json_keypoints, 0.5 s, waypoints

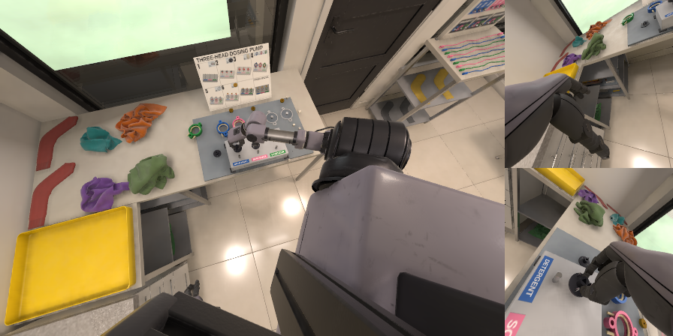R 386 -394 914, 0 0 -100, 93 37 0, 3, tips 14 33 124, 21 58 126, 5 45 63, -12 42 56, -28 40 51. L 250 240 1022, 0 0 -100, -94 34 0, 96, tips 15 12 123, 26 -105 124, 5 -106 125, -16 -106 122, -40 -102 103. Base. Camera 177 -49 1732, 10 -30 -95, -94 -33 0
{"right": {"points": [385.7, -394.4, 1033.5, 374.6, -398.7, 913.6, 396.4, -390.1, 913.5], "thumb": [14.3, 33.0, 123.9], "index": [21.4, 57.9, 125.9], "middle": [5.0, 44.8, 62.9], "ring": [-11.7, 42.5, 56.0], "little": [-27.6, 39.7, 51.1]}, "left": {"points": [250.0, 239.6, 1142.3, 195.3, 259.9, 1022.5, 304.3, 220.3, 1022.1], "thumb": [15.0, 12.0, 123.1], "index": [25.9, -105.4, 124.4], "middle": [5.0, -106.2, 125.3], "ring": [-16.1, -106.3, 121.7], "little": [-39.7, -102.0, 103.2]}, "base": [0.0, 0.0, 0.000]}

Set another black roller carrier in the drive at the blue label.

{"right": {"points": [386.5, -398.5, 1029.8, 377.7, -398.2, 909.7, 396.6, -391.6, 910.0], "thumb": [16.9, 41.7, 121.9], "index": [20.4, 48.0, 122.4], "middle": [5.0, 44.0, 63.5], "ring": [-11.6, 42.5, 55.7], "little": [-27.3, 39.2, 51.3]}, "left": {"points": [250.0, 239.5, 1142.3, 195.2, 259.8, 1022.5, 304.2, 220.1, 1022.1]}, "base": [0.0, -0.3, 0.000]}
